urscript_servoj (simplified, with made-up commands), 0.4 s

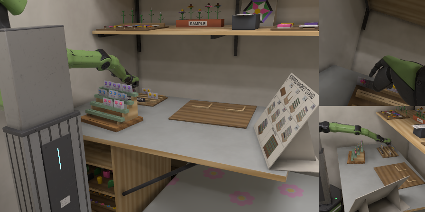R joints -54 83 36 -4 159, 184 -917 53, 32 -35 -88, -4 -93 36, 0, tips 20 37 125, 21 69 126, 6 34 78, -10 33 67. Torso joints 601. Base. Camera -1073 681 559, 52 -80 -30, -84 -54 -3
servoj([-0.9436, 1.4485, 0.6258, -0.0670, 2.7757])
rq_move(255)
set_thumb([0.020, 0.037, 0.125])
set_index([0.021, 0.069, 0.126])
set_middle([0.006, 0.034, 0.078])
set_ring([-0.010, 0.033, 0.067])
set_torso([0.601])
set_base([0.000, 0.000, 0.0000])

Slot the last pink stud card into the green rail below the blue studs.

servoj([-0.7283, 1.3745, 0.5686, -0.0698, 2.5731])
set_thumb([0.020, 0.038, 0.125])
set_base([0.000, 0.000, 0.0004])
